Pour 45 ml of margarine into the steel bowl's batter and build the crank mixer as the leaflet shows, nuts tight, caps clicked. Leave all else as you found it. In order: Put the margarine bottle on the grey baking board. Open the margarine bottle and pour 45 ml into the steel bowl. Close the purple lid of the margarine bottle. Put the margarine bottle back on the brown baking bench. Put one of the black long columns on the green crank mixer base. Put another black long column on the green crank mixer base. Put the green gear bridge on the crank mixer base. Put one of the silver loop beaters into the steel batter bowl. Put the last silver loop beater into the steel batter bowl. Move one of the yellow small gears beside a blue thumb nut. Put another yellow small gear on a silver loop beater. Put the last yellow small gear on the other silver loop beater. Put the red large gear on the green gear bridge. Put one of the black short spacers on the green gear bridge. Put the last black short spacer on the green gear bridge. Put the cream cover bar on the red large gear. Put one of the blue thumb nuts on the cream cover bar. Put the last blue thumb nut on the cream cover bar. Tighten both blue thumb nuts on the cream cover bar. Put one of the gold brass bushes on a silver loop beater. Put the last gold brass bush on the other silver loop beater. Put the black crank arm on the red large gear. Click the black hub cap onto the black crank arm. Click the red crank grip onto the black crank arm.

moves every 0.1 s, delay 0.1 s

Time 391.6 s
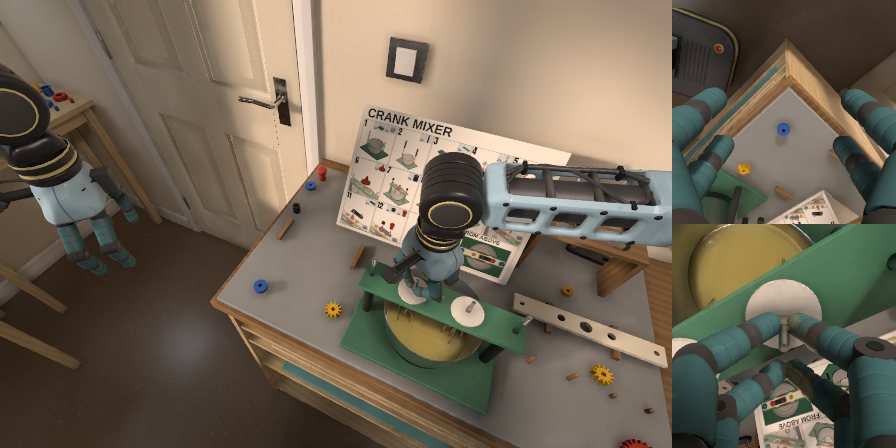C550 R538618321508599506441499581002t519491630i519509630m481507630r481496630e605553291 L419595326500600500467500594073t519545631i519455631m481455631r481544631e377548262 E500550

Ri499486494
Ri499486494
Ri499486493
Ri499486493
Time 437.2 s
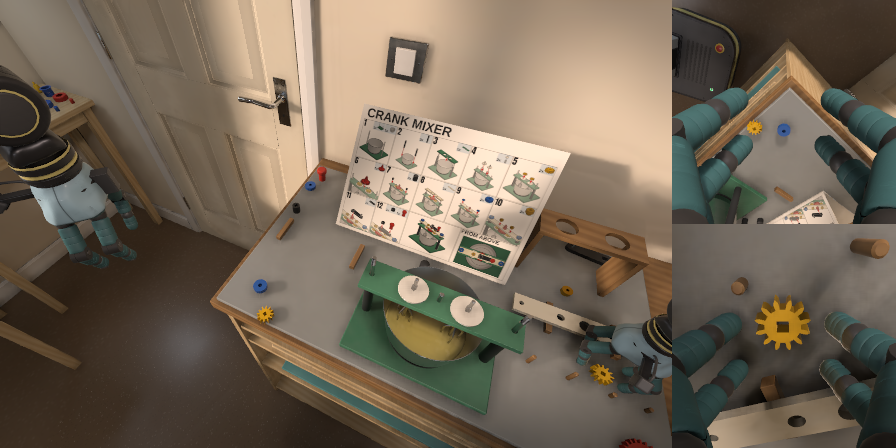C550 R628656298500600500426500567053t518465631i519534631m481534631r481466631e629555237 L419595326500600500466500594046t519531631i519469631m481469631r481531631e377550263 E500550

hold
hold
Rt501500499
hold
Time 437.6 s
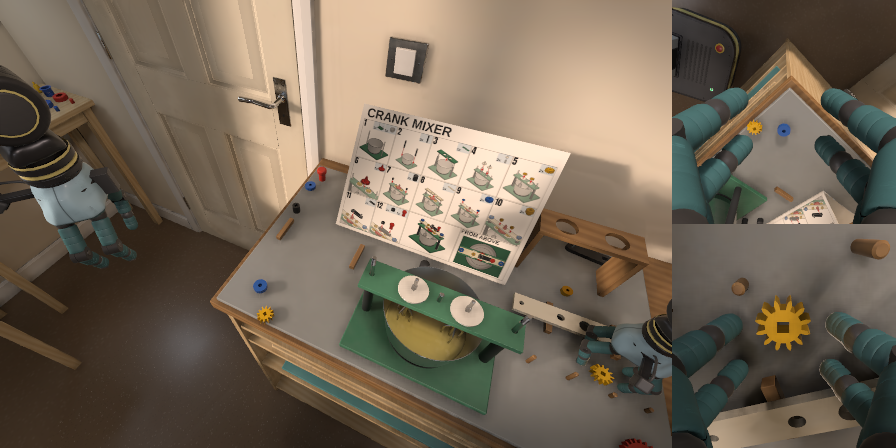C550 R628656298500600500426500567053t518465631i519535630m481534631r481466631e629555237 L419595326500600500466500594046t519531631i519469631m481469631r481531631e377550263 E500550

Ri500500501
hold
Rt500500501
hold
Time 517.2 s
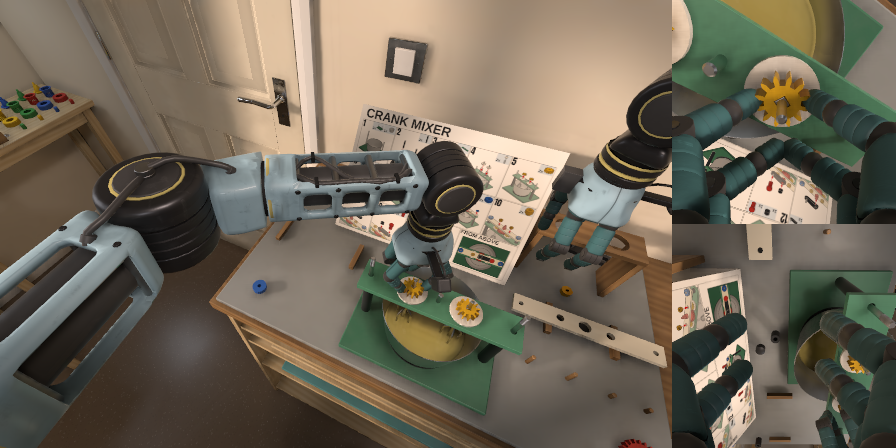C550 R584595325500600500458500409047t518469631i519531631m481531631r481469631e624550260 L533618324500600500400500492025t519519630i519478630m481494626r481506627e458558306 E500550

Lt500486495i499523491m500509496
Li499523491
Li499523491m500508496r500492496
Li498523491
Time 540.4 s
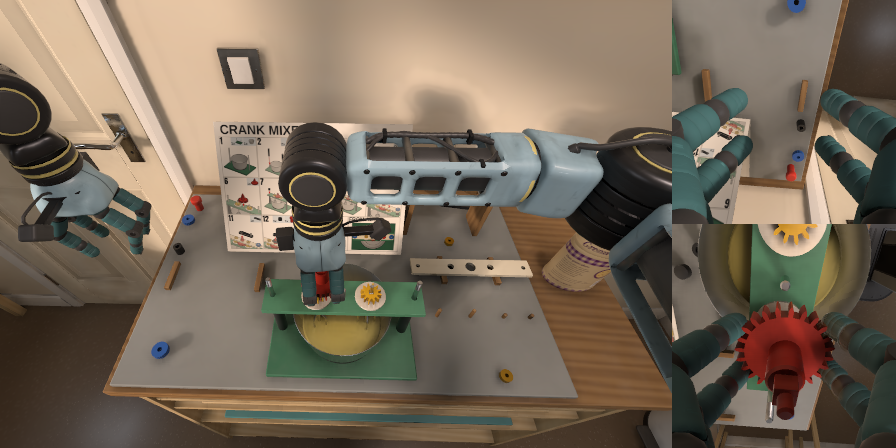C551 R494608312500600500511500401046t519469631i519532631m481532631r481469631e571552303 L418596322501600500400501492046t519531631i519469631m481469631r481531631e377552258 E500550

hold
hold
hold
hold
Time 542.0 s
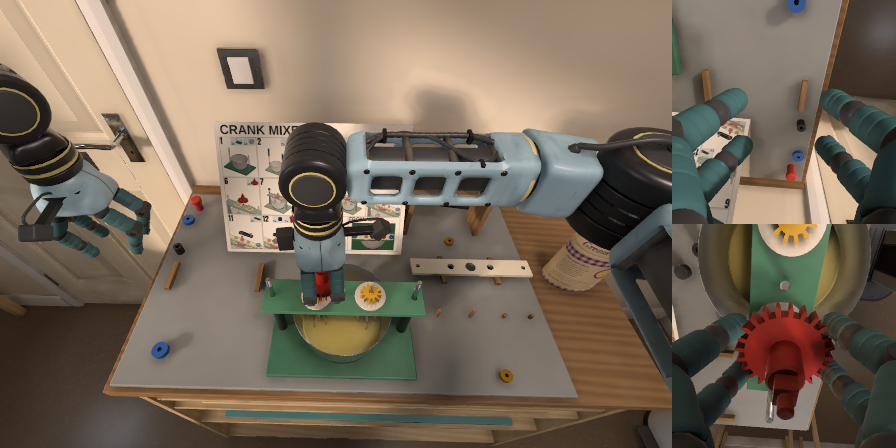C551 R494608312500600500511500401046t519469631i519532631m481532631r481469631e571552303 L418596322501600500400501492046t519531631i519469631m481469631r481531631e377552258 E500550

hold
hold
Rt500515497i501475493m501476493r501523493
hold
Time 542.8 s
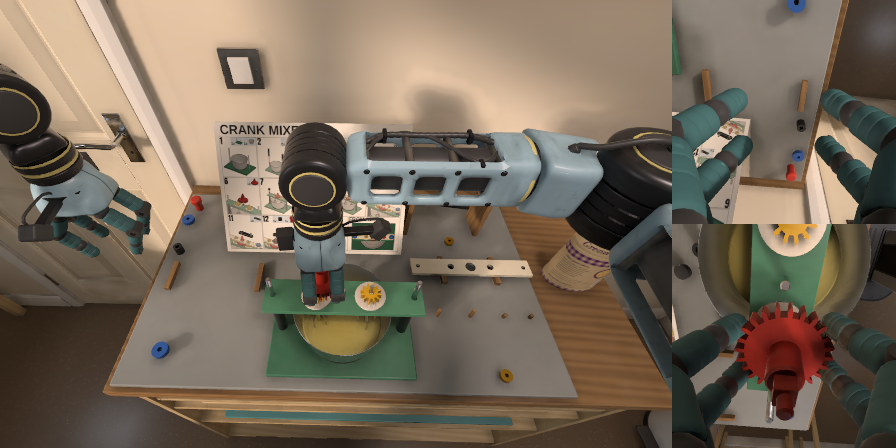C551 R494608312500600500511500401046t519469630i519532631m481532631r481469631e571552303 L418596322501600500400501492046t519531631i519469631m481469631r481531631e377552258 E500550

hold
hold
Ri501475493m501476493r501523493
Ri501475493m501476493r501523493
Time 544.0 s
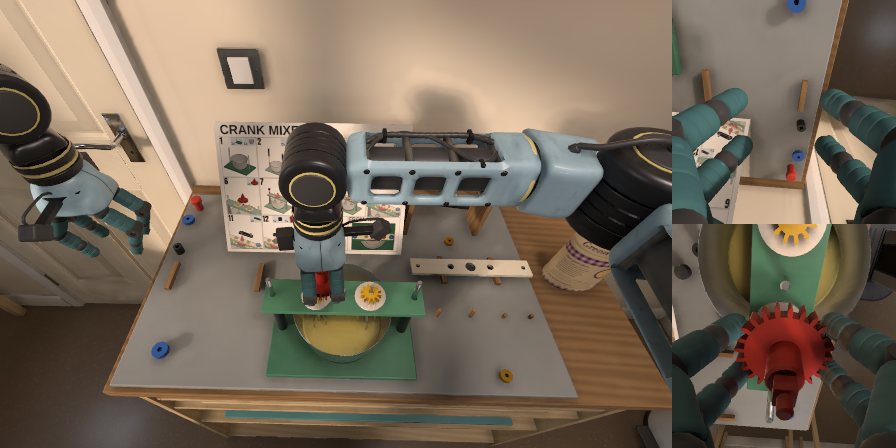C551 R494608312500600500511500401046t519469630i519532631m481532631r481469631e571552303 L418596322501600500400501492046t519531631i519469631m481469631r481531631e377552258 E500550

Ri501475493m501476493r501523493
Ri501475493m501476493r501523493
Ri501475493m501476493r501523493
Ri501475493m501476493r501523493
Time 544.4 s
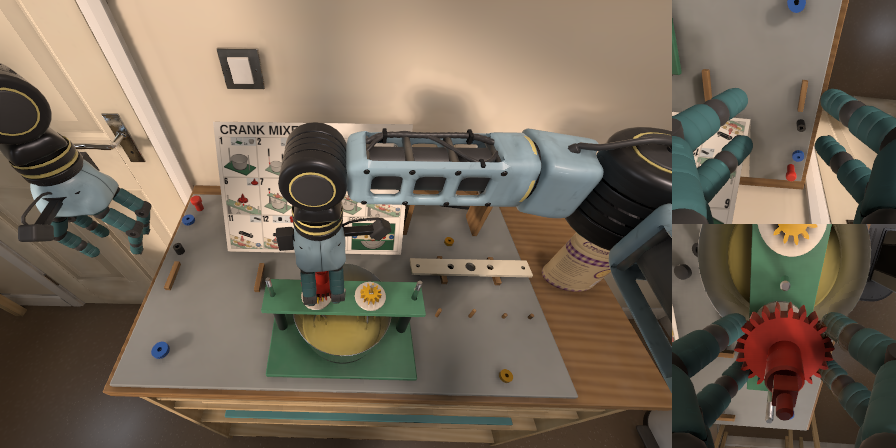C551 R494608312500600500511500401046t519469630i519532631m481532631r481469631e571552303 L418596322501600500400501492046t519531631i519469631m481469631r481531631e377552258 E500550

Ri501475493m501476493r501523493
Ri501475493m501476493r501523493
Ri501475493m501476493r501523493
Ri501475493m501476493r501523493
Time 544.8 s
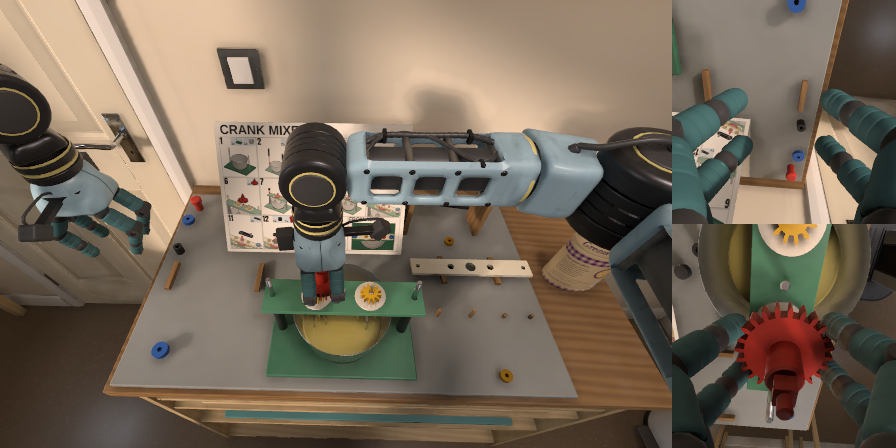C551 R494608312500600500511500401046t519469630i519532631m481532631r481469631e571552303 L418596322501600500400501492046t519531631i519469631m481469631r481531631e377552258 E500550

Ri501475493m501476493r501523493
Ri501475493m501476493r501523493
Ri501475493m501476493r501523493
Ri501475493m501476493r501523493
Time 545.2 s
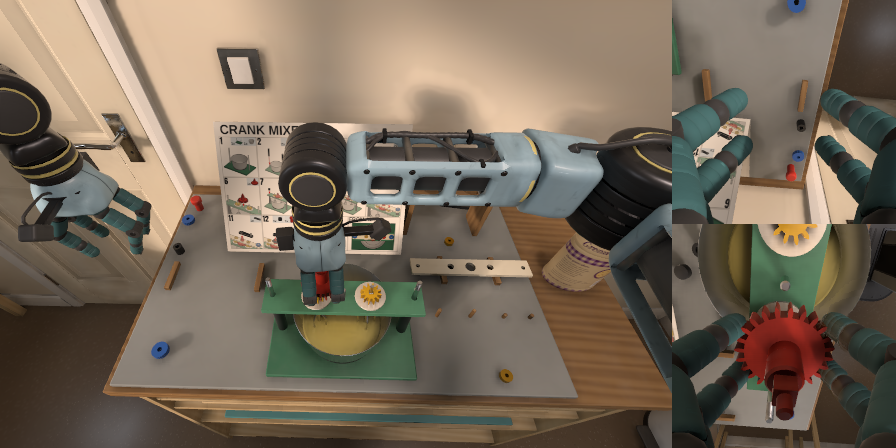C551 R494608312500600500511500401046t519469630i519532631m481532631r481469631e571552303 L418596322501600500400501492046t519531631i519469631m481469631r481531631e377552258 E500550

Ri501475493m501476493r501523493
Ri501475493m501476493r501523493
Ri501475493m501476493r501523493
Ri501475493m501476493r501523493
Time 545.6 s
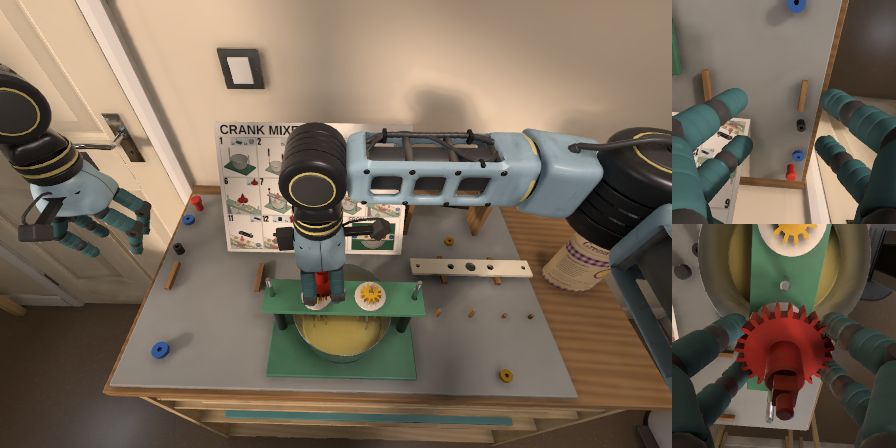C551 R494608312500600500511500401046t519469630i519532631m481532631r481469631e571552303 L418596322501600500400501492046t519531631i519469631m481469631r481531631e377552258 E500550

Ri501475493m501476493r501523493
Ri501475493m501476493r501523493
Ri501475493m501476493r501523493
Ri501475492m501476493r501523493
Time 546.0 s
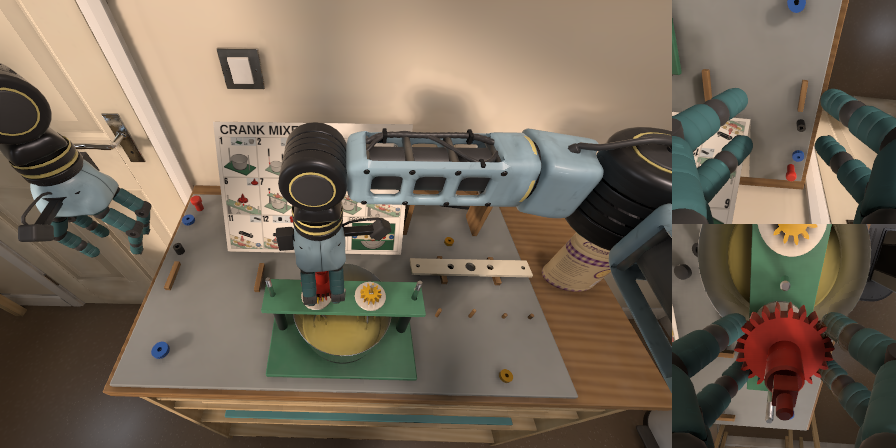C551 R494608312500600500511500401046t519469630i519532631m481532631r481469631e571552303 L418596322501600500400501492046t519531631i519469631m481469631r481531631e377552258 E500550

Ri501475492m501476493r501523493
Ri501475493m501476493r501523493
Ri501475493m501476493r501524493
Ri501475493m501476493r501524493
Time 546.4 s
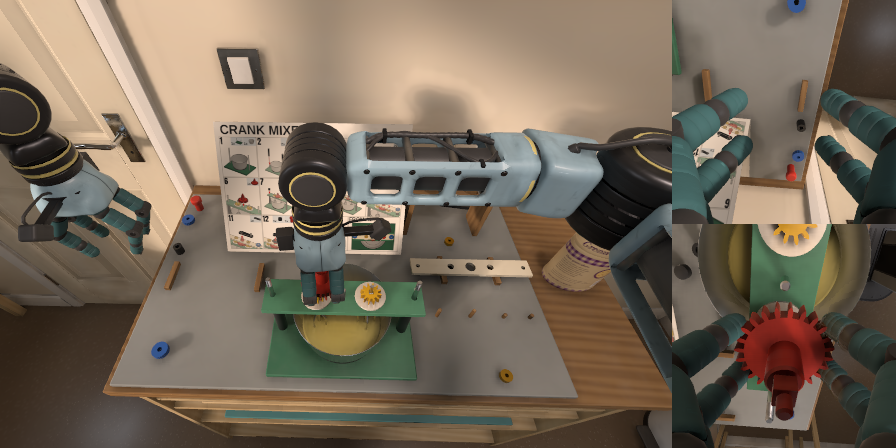C551 R494608312500600500511500401046t519469630i519531631m481532631r481469631e571552303 L418596322501600500400501492046t519531631i519469631m481469631r481531631e377552258 E500550

Ri501475493m501476493r501524493
Ri501475493m501476493r501524493
Ri501475493m502476493r502524493
Ri501475493m502476493r502524493
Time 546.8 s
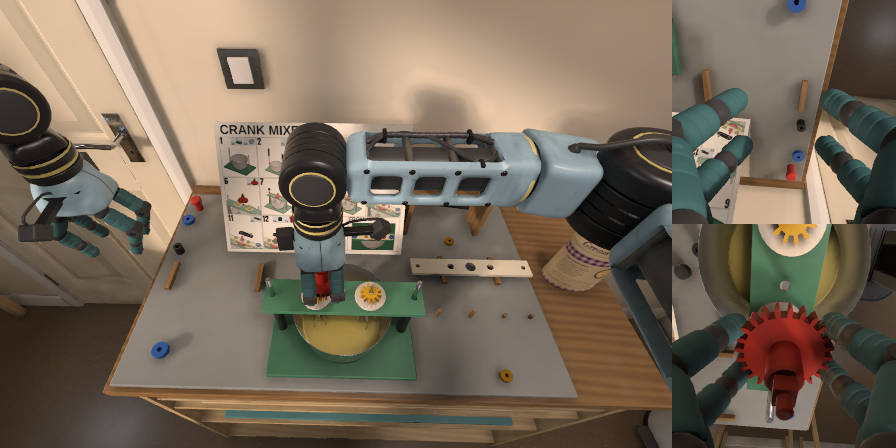C551 R494608312500600500511500401046t519469630i519531631m481532631r481469631e571552303 L418596322501600500400501492046t519531631i519469631m481469631r481531631e377552258 E500550

Ri502475493m502476493r502524493
Ri502475493m502476493r502524493
Ri502475493m502476493r502524493
Ri502475493m502476493r502524493
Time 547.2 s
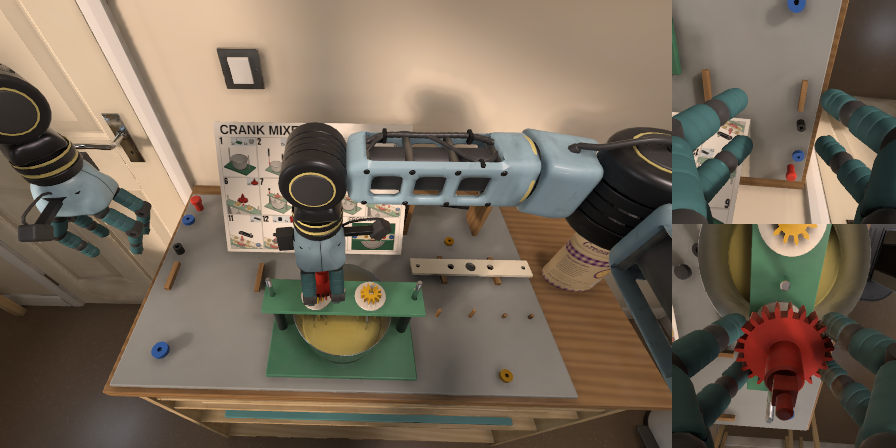C551 R494608312500600500511500401046t519469630i519531631m481532631r481469631e571552303 L418596322501600500400501492046t519531631i519469631m481469631r481531631e377552258 E500550

Ri502475493m502476493r502524493
Ri502475493m502476493r502524493
Rt500515497i502475493m502476493r502524493
Ri502475493m502476493r502524493
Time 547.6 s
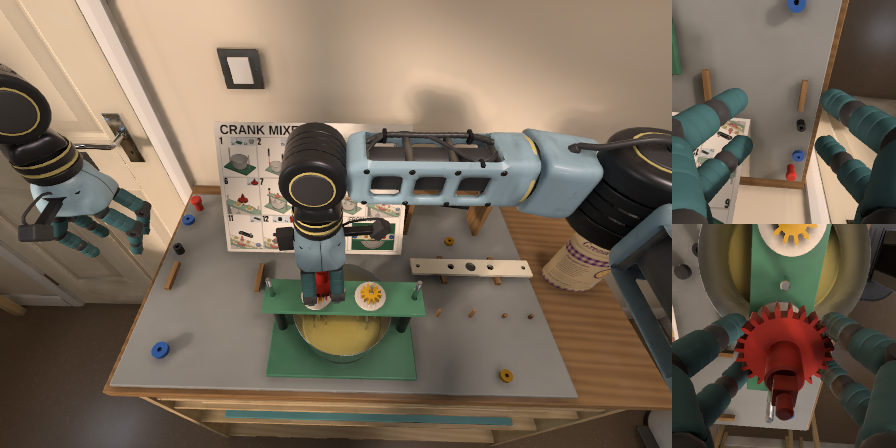C551 R494608312500600500511500401046t519469630i519531631m481532631r481469631e571552303 L418596322501600500400501492046t519531631i519469631m481469631r481531631e377552258 E500550

Ri502475493m502476493r502524493
Ri502475493m502476493r502524493
Ri502475493m502476493r502524493
Ri502475493m502476493r502524493
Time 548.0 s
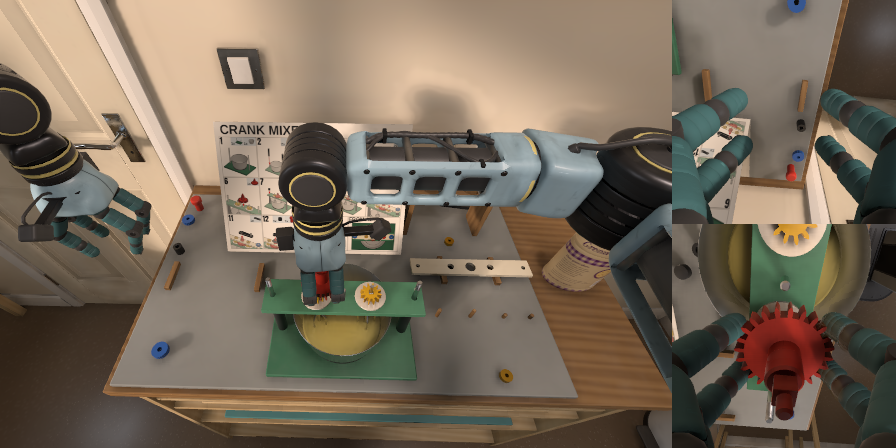C551 R494608312500600500511500401046t519469630i519531631m481532631r481469631e571552303 L418596322501600500400501492046t519531631i519469631m481469631r481531631e377552258 E500550

Ri502475493m502476493r502524493
Ri502475493m502476493r502524493
Ri502475493m502476493r502524493
Ri502475493m502476493r502524493
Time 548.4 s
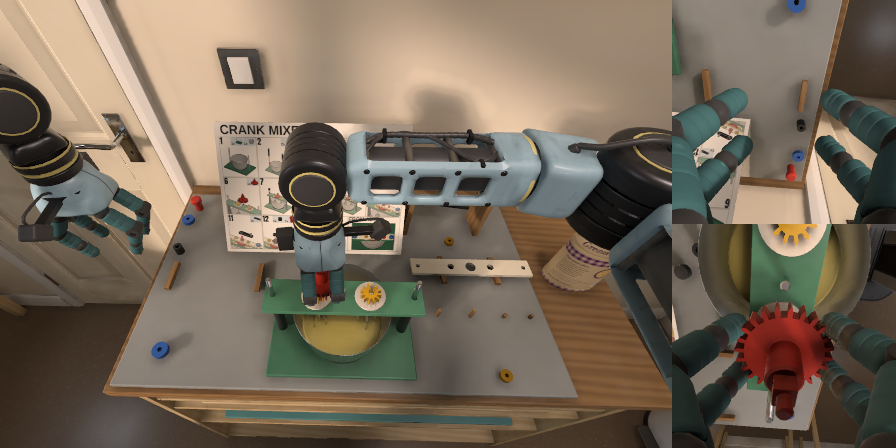C551 R494608312500600500511500401046t519469630i519531631m481532631r481469631e571552303 L418596322501600500400501492046t519531631i519469631m481469631r481531631e377552258 E500550

Ri502475493m502476493r502524493
Ri502475493m502476493r502524493
Ri502475493m502476493r502524493
Ri502475493m502476493r502524493
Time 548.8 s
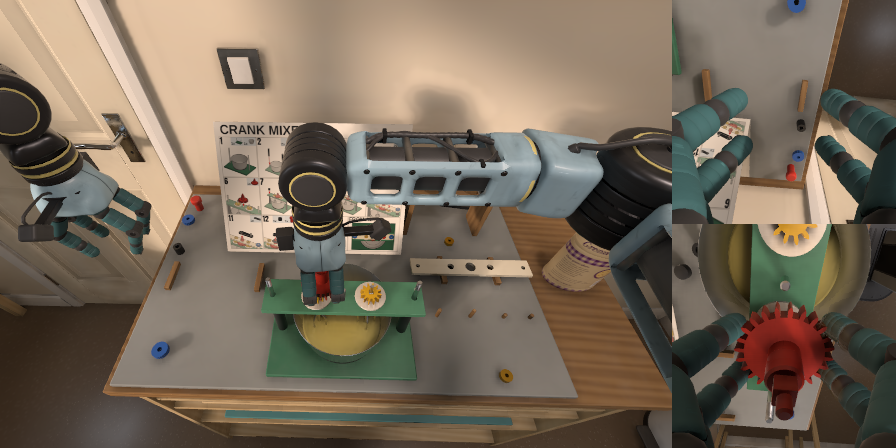C551 R494608312500600500511500401046t519469630i519531631m481532631r481469631e571552303 L418596322501600500400501492046t519531631i519469631m481469631r481531631e377552258 E500550

Ri502475493m502476493r502524493
Ri502475493m502476493r502524493
Ri502475493m502476493r502524493
Ri502475493m502476493r502524493
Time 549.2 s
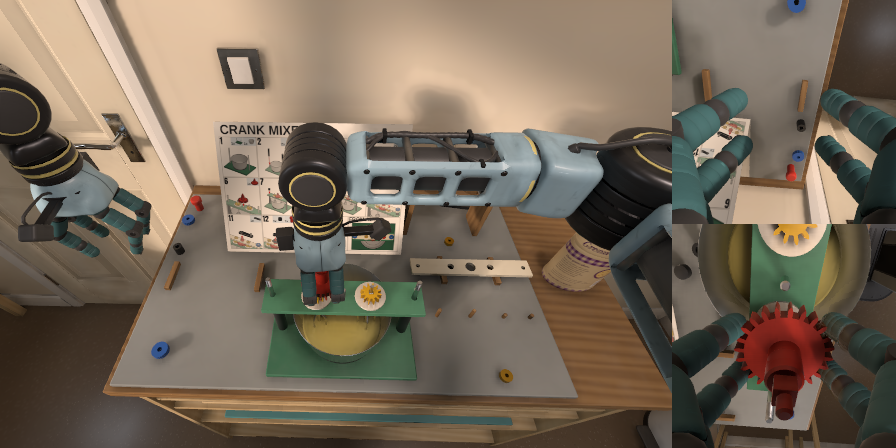C551 R494608312500600500511500401046t519469630i519531631m481532631r481469631e571552303 L418596322501600500400501492046t519531631i519469631m481469631r481531631e377552258 E500550

Ri502475493m502476493r502524493
Ri502475493m502476493r502524493
Ri502475493m502476493r502524493
Ri502475493m502476493r502524493
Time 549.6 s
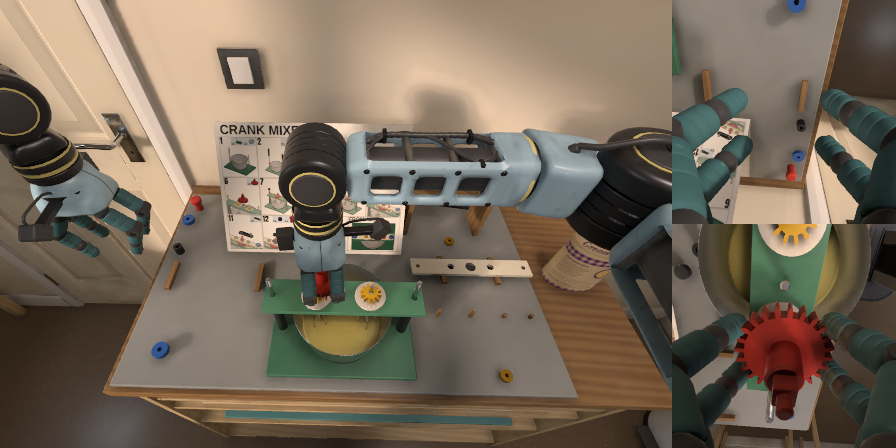C551 R494608312500600500511500401046t519469630i519531631m481532631r481469631e571552303 L418596322501600500400501492046t519531631i519469631m481469631r481531631e377552258 E500550

Ri502475493m502476493r502524493
Ri502475493m502476493r502524493
Ri502475493m502476493r502524493
Ri502475493m502476493r502524493
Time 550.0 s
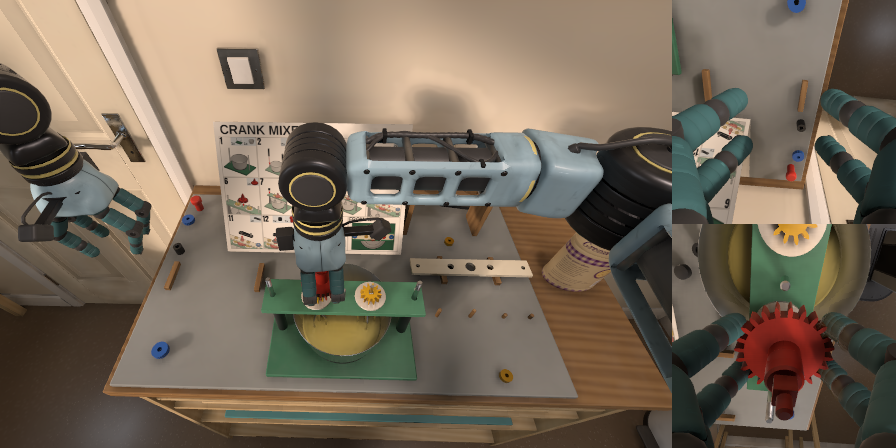C551 R494608312500600500511500401046t519469630i519531631m481532631r481469631e571552303 L418596322501600500400501492046t519531631i519469631m481469631r481531631e377552258 E500550

Ri502475493m502476493r502524493
Ri502475493m502476493r502524493
Ri502475493m502476493r502524493
Ri502475493m502476493r502524493
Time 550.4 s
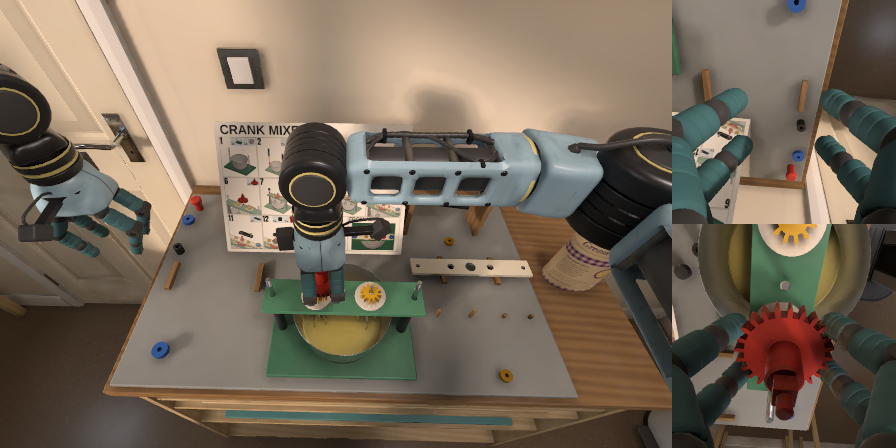C551 R494608312500600500511500401046t519469630i519531631m481532631r481469631e571552303 L418596322501600500400501492046t519531631i519469631m481469631r481531631e377552258 E500550

Ri502475493m502476493r502524493
Ri502475493m502476493r502524493
Ri502475493m502476493r502524493
Ri502475493m502476493r502524493
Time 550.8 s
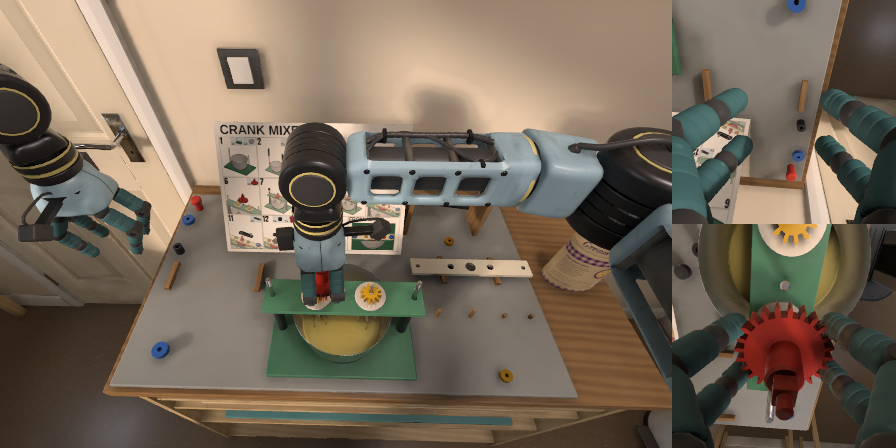C551 R494608312500600500511500401046t519469630i519531631m481532631r481469631e571552303 L418596322501600500400501492046t519531631i519469631m481469631r481531631e377552258 E500550

Ri502475493m502476493r502524493
Ri502475493m502476493r502524493
Ri502475492m502476493r502524493
Ri502475492m502476493r502524493
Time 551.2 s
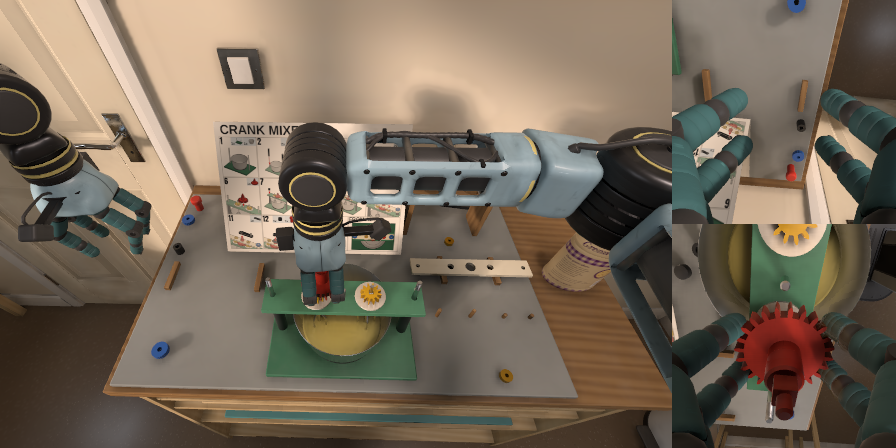C551 R494608312500600500511500401046t519469630i519531631m481532631r481469631e571552303 L418596322501600500400501492046t519531631i519469631m481469631r481531631e377552258 E500550

Ri502475493m502476493r502524493
Ri502475493m502476493r502524493
Ri502475493m502476493r502524493
Ri502475492m502476493r502524493
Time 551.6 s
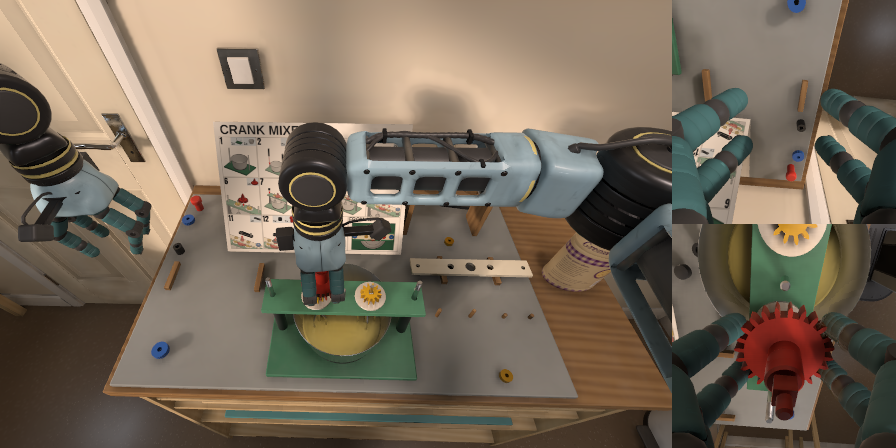C551 R494608312500600500511500401046t519469630i519531631m481532631r481469631e571552303 L418596322501600500400501492046t519531631i519469631m481469631r481531631e377552258 E500550

Ri502475492m502476493r502524493
Ri502475493m502476493r502524493
Ri502475493m502476493r502524493
Ri502475493m502476493r502524493
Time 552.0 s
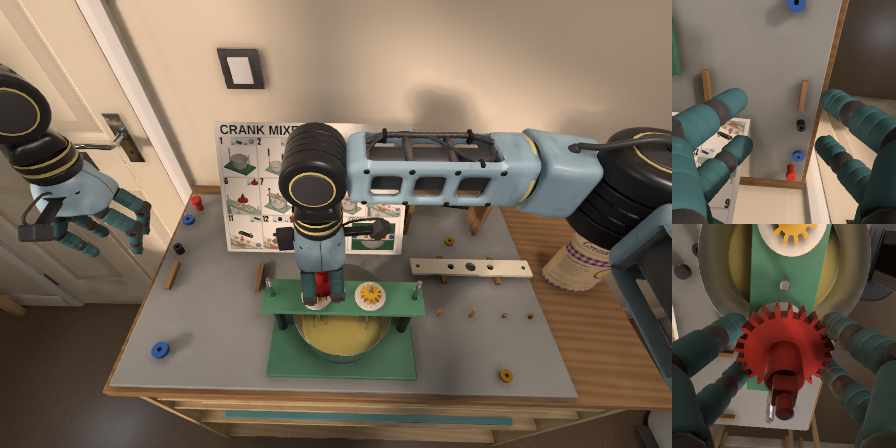C551 R494608312500600500511500401046t519469630i519531631m481532631r481469631e571552303 L418596322501600500400501492046t519531631i519469631m481469631r481531631e377552258 E500550

Ri502475492m502476493r502524493
Ri502475492m502476493r502524493
Ri502475493m502476493r502524493
Ri502475493m502476493r502524493
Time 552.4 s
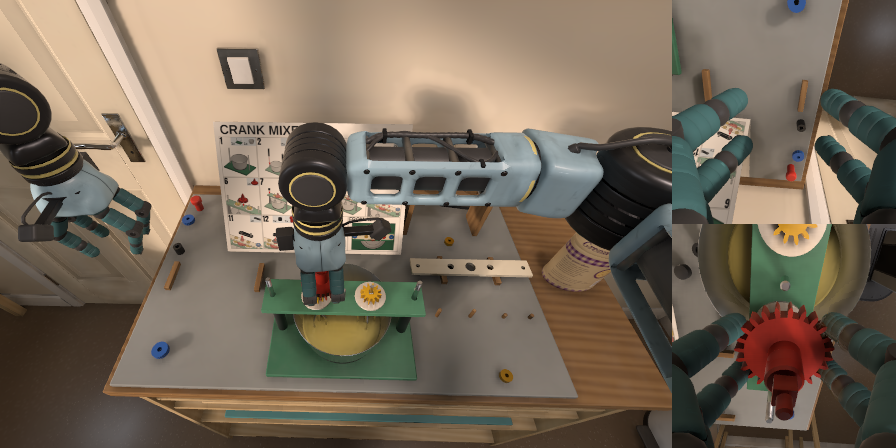C551 R494608312500600500511500401046t519469630i519531631m481532631r481469631e571552303 L418596322501600500400501492046t519531631i519469631m481469631r481531631e377552258 E500550

Ri502475493m502476493r502524493
Rt499514497i502475492m502476493r502524493
Ri502475492m502476493r502524493
Ri502475493m502476493r502524493
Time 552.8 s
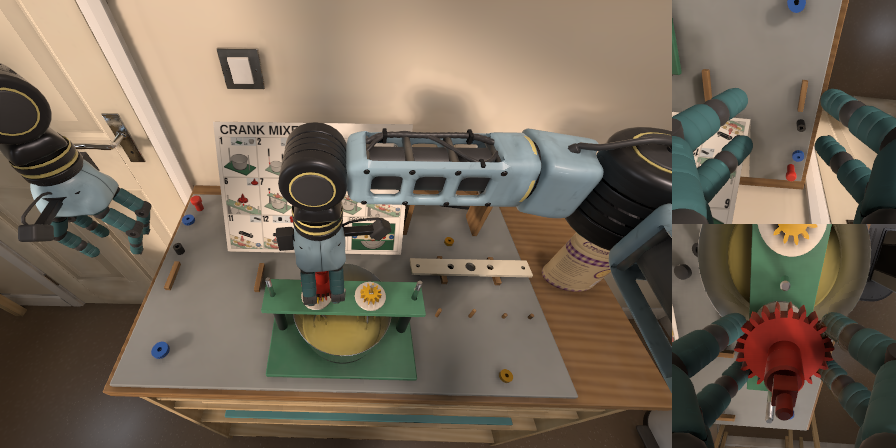C551 R494608312500600500511500401046t518469630i519531631m481532631r481469631e571552303 L418596322501600500400501492046t519531631i519469631m481469631r481531631e377552258 E500550

Ri502476493m502476493r502524493
R503500499i502476493m502476493r502524493
R505501499i502476493m502476493r502524493
R507502499i502476493m502476493r502524493
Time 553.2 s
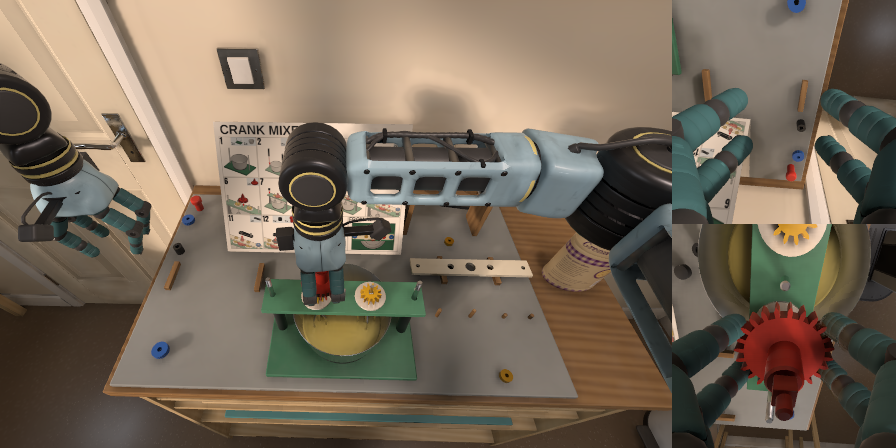C551 R495608312500600500511500401046t518469630i519531631m481532631r481469631e571553302 L418596322501600500400501492046t519531631i519469631m481469631r481531631e377552258 E500550

R507502499i502476493m502476493r502524493
R507502499i502476493m502476493r502524493
R507502500500500501500i502476493m502476493r502524493
R507502500i502476493m502476493r502524493
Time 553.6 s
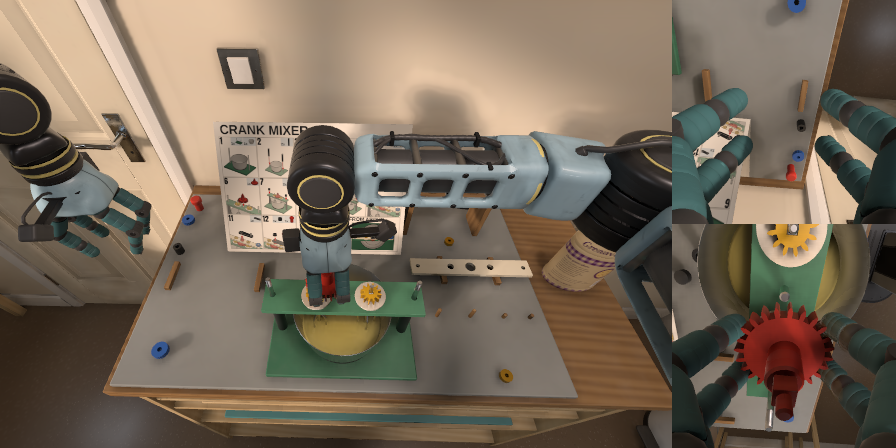C551 R497609312500600500511500401046t518469630i519531631m481532631r481469631e573553302 L418596322501600500400501492046t519531631i519469631m481469631r481531631e377552258 E500550

R507502499i502476493m502476493r502524493
R507502499i502476493m502476493r502524493
R507502499i502476493m502476493r502524493
R507502499i502476493m502476493r502524493
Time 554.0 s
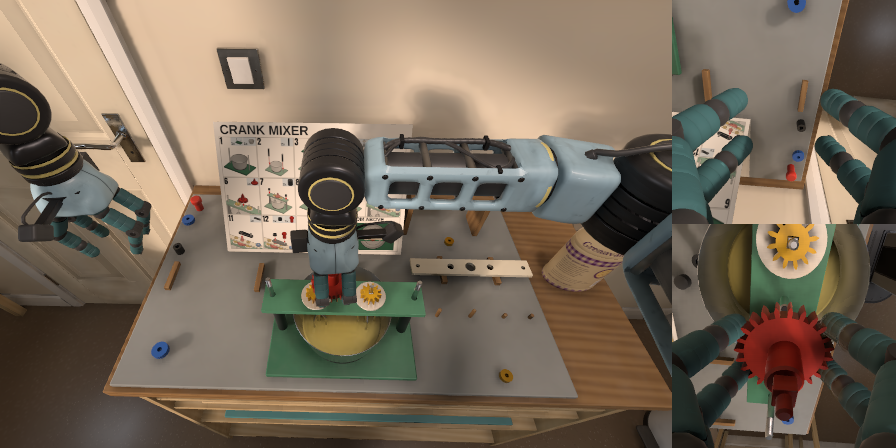C551 R499610312499600500511500401046t518469630i519531631m481532631r481469631e576554302 L418596322501600500400501492046t519531631i519469631m481469631r481531631e377552258 E500550

R506502499500499501500i502476493m502476493r502524493
R506502499i502476493m502476493r502524493
R507502500i502476493m502476493r502524493
R507503499i502476493m502476493r502524493
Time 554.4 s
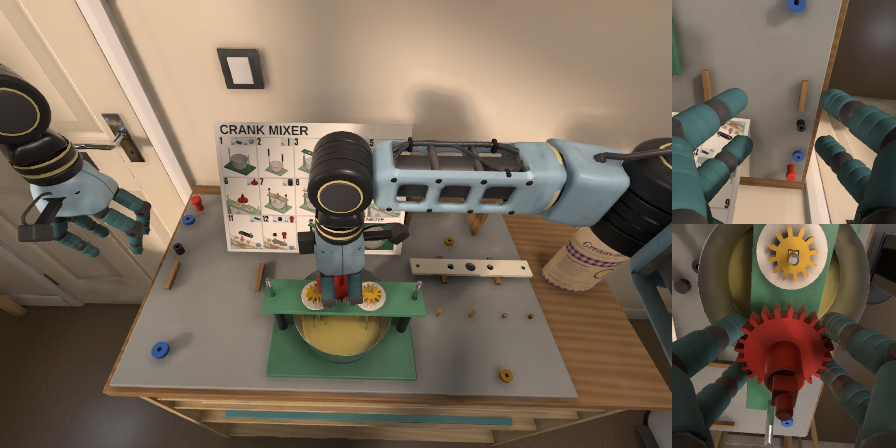C551 R501611313498600500512500401046t518469630i519531631m481532631r481469631e578554301 L418596322501600500400501492046t519531631i519469631m481469631r481531631e377552258 E500550

R507503499i502476493m502476493r502524493
R506503499i502476493m502476493r502524493
R505504500i502476493m502476493r502524493
R503505499i502476493m502476493r502524493
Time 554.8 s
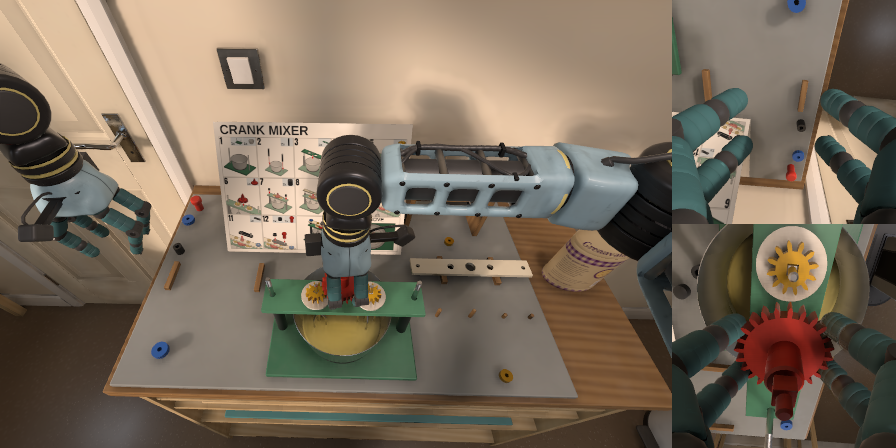C551 R503612313498600500512500401046t518469630i519531631m481532631r481469631e580555300 L418596322501600500400501492046t519531631i519469631m481469631r481531631e376552258 E500550

R502505499i502476493m502476493r502524493
R501505499i502476493m502476493r502524493
R501505499501500501500i502476493m502476493r502524493
R501506499i502476493m502476493r502524493e500500500
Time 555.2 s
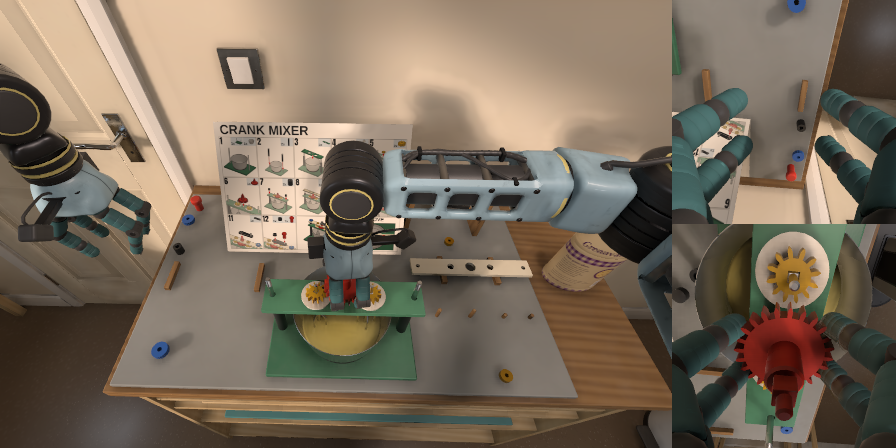C551 R503615313498600500512500401046t518469630i519531631m481532631r481469631e580556300 L418596322501600500400501492046t519531631i519469631m481469631r481531631e376552258 E500550

R501506498i502476493m502476493r502524493
R501506499500500500500i502475493m502476493r502524493
R501505499i502476493m502476493r502524493
R501506499i502476493m502476493r502524493
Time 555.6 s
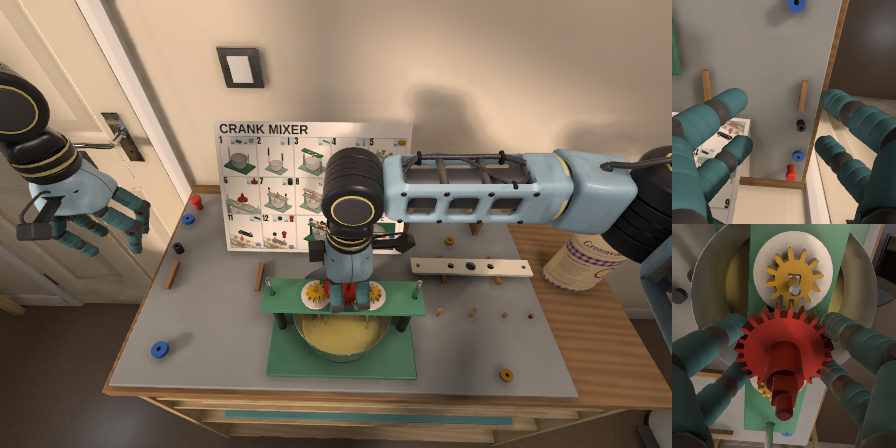C551 R503616313498600500512500401046t518469630i519531631m481532631r481469631e580556300 L418595322501600500400501492046t519531631i519469631m481469631r481531631e377551258 E500550

R501506499i502476493m502476493r502524493
R501506499i502476493m502476493r502524493
R501505499i502476493m502476493r502524493
Ri502475493m502476493r502524493
